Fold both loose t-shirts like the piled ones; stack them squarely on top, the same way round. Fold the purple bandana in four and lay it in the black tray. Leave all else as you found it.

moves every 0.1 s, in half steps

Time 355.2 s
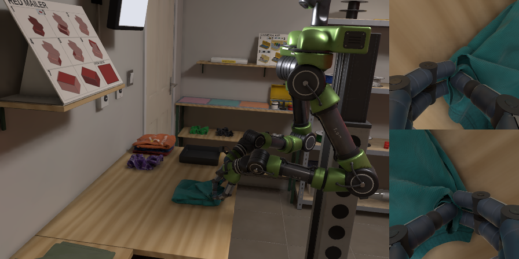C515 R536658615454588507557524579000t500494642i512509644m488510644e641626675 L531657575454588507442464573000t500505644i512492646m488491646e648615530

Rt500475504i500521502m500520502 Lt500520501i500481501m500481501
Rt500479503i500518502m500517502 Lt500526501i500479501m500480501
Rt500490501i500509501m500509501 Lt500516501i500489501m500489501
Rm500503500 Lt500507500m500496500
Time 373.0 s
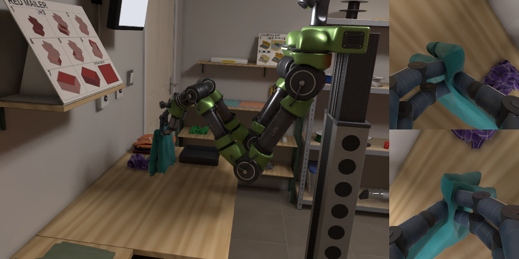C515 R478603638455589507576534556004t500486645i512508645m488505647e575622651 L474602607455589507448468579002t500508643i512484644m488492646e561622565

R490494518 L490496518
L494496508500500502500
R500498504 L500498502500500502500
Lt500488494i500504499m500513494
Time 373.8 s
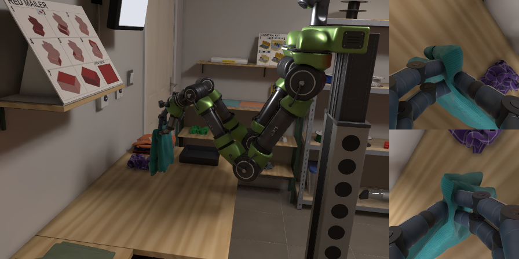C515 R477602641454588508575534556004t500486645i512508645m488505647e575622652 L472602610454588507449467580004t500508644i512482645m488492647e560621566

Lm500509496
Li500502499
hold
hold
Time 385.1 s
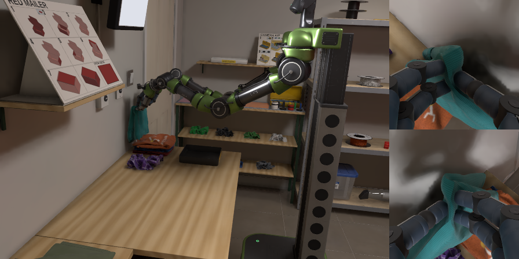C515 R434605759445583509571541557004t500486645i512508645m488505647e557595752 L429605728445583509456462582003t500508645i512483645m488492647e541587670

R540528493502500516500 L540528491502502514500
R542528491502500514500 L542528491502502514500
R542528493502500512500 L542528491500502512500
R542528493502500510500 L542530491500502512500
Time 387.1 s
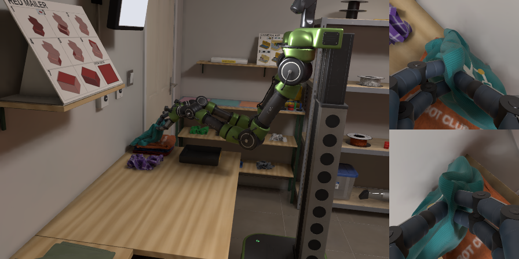C515 R463629754425565512558556559003t500486645i512508645m488505647e597625747 L458630723425565512471451583003t500508645i512483645m488492647e576621657

R534536493500500508500 L534536493500502508500
R534536493500500508500 L534536493500500508500
R534536495502500508500 L534538493500500510500
R534538495502500510500 L532538493500500510500
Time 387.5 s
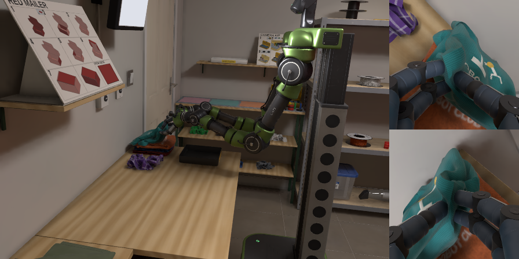C515 R468635753422561512555559559003t500486645i512508645m488505647e605628746 L463635723422561512474450583003t500508645i512483645m488492647e582624654

R532538495502500510500 L532538493500502510500
R528534495502500510500 L530536495500502510500
R526532497502500508500 L526532495500502508500
R520526497502500506500 L520526497500500506500
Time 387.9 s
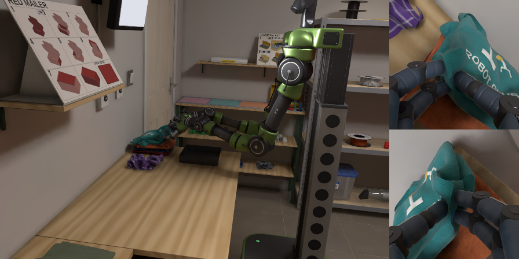C515 R472641753419557512552561560003t500486645i512508645m488505647e611629745 L467641722419557513477449583003t500508645i512483645m488492647e587626651

R516520498 L514518496500500506500
R510510498500500504500 L510510496
hold
L504500498
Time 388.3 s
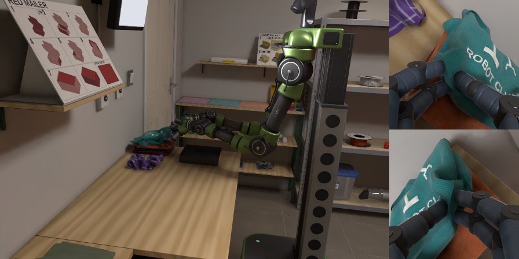C515 R473643752418556512551562560003t500486645i512508645m488505647e614630744 L469643722418556513478449583003t500508645i512483645m488492647e589627650

hold
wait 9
R504500500498502500500 L504498498502500498500
R506500498 L506500498504498498500
R510500498494504498500 L508500496506496496500
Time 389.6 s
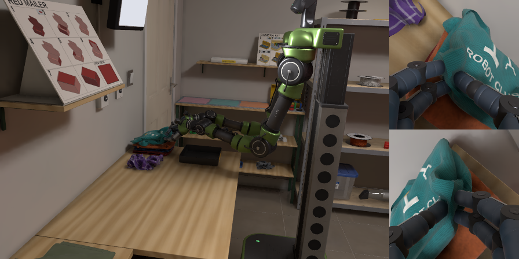C515 R474643752418556512551562559003t500486645i512508645m488505647e614630744 L469643722418556513478448583003t500508645i512483645m488492647e589627650

R512500498492506498500 L512500496506496496500
R516502498488510498500 L514502494508494494500
R518502496486510498500 L516502494510492492500
R518502496484512496500 L518504494510492492500
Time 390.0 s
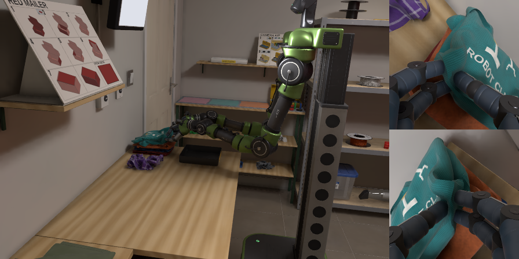C515 R476644752419558513554565554003t500486645i512508645m488505647e616630744 L471644721419558513474446580003t500508645i512483645m488492647e590627649

R518504496484510496500 L518502494510492492500
R518502496486510496500 L518502494510492492500
R516502498488510498500 L516502494510492494500
R514500498490508498500 L512502494508492494500
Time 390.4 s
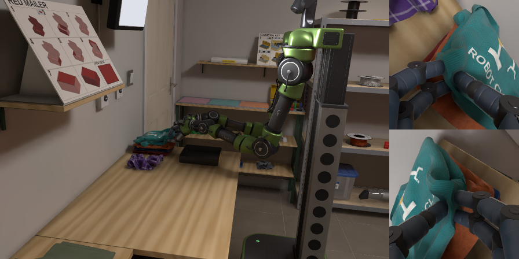C515 R478644752421561512559567545003t500486645i512508645m488505647e618630743 L473644721421560513468442575003t500508645i512483645m488492647e592628648

R510502498492506498500 L510502496
R508500498
Lt500490495i500504499m500512495
Rt500512495i500494498m500489495 Lt500488494i500505498m500514494
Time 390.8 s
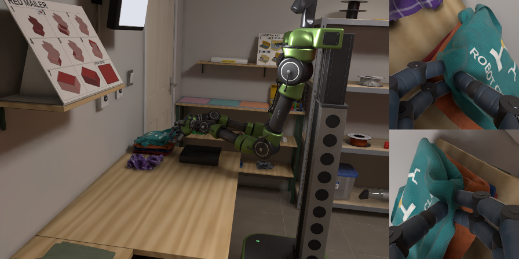C515 R479645752422562512561568541003t500486645i512508645m488505647e619631743 L474645720422561512465441573003t500508645i512483645m488492647e592628648

R502498500t500510496i500496498m500491496 Lt500486493i500507498m500515493
Rt500511496i500495498m500490496 Lt500484492i500509497m500517492
Rt500513495i500494498m500489495 Lt500482490i500510496m500519491
Rt500515494i500492497m500487494 Lt500480489i500511496m500520490
Rt500517492i500490496m500485493
Rt500519491i500489495m500483492
Rt500521490i500488494m500482491
hold
Ri500488494
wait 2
R504496500t500520490 L504496498t500481489
R506494500t500512494i500496498m500492495 L504494496t500490494i500506498m500511494
R506492498t500499499i500508501m500507499 L506492496t500506499i500498501m500496498
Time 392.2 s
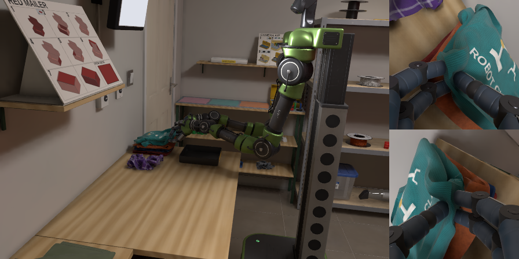C515 R480645752422562512561568541002t500487645i512507645m488505647e619631743 L475644720422562512465441573002t500508644i512484645m488492647e593628648

R506490498t500490501i500515502m500517500 L506490496t500515501i500493502m500486499
R506490498t500488501i500515501m500517500 L506490498t500516502i500492502m500484500
R508490498i500510501 L508490498t500512502
R512490496t500496500i500504500m500505500 L512492498t500505501i500498501m500495501
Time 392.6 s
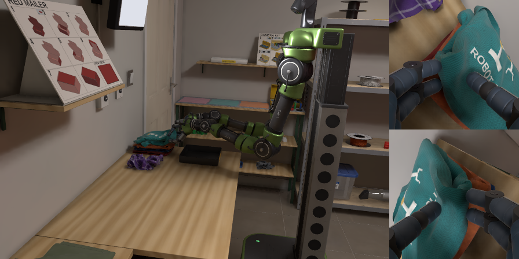C515 R480643752422562512561568541028t500477645i512522646m488521646e620631743 L475643720422562512465441573028t500523646i512478646m488478646e593628648

R518490496 L520492497t500501500m500499500
R528488495t500501500 L530488495
R538486493 L540484493500500498500t500499500
R546478491502498496500 L548478489498502494500
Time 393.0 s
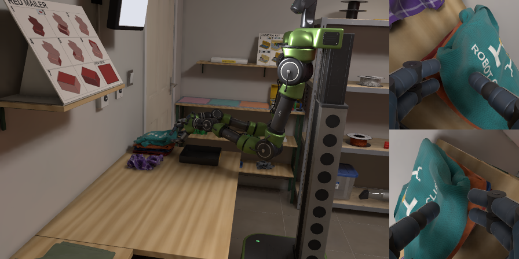C515 R484642751422562512561568541029t500476645i512523646m488523646e623631743 L479642719422562512465441573030t500524646i512477647m488477646e596629646

R550470487502496490500 L548470483496502490500
R545462479504494482500 L535462471492504484500
R535458473505494478500 L521458465491504480500
R521466477504496482500 L509466470492504484500
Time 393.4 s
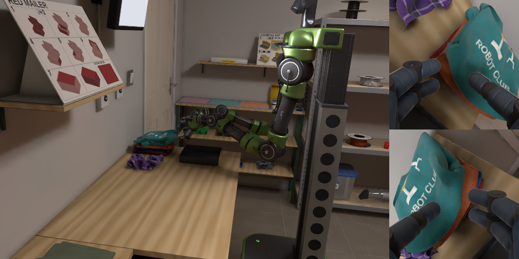C515 R491637748427567511564563544029t500477645i512523646m488523646e627631742 L485637716427567511462446576029t500523646i512477647m488477646e598630644

R512480486502498488500 L504478482
hold
L502496496
hold
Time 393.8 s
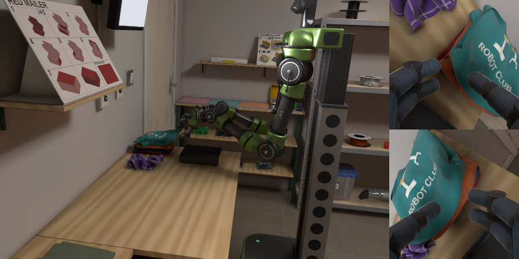C515 R492635747430571511567559545029t500477645i512523646m488523646e626631742 L486635714430571511461450577029t500523646i512477647m488477646e597630644

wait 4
L502498498
hold
hold
R502488484502494490500 L499488480496502490500
R501478468505490478500 L495480462492504482500
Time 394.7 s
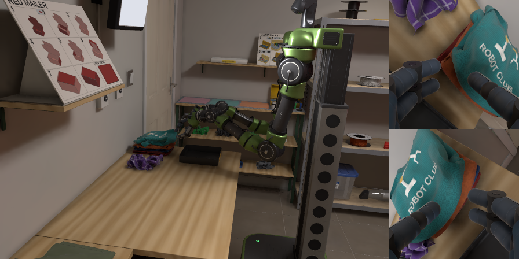C515 R492634746432572511567557547029t500477645i512523646m488523646e625631742 L485634712432572510460451578029t500523646i512477647m488477646e597630644

R499476452505488472500 L491476446493504474500
R495482446503490468500 L490484438493504472500
R492488442501492470500 L486488434495502472500
R488492442501494472500 L482496433495500472500
